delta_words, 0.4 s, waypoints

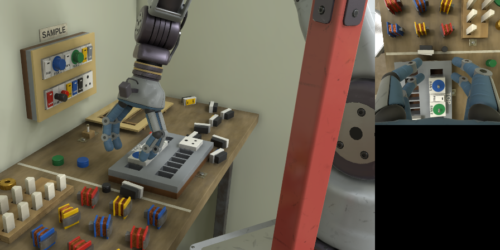R -96 404 786, -18 94 -28, -93 -7 37, 59, tips 18 -38 147, 18 37 147, -18 37 146, -18 -37 147. Base. Camera 1265, 2 40 92, 100 -5 0

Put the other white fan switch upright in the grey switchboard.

R right 1 down 1 near 8 tipnear 1 tipleft 1 close 1t500501500i500499500m500499500r500501500 B500500500
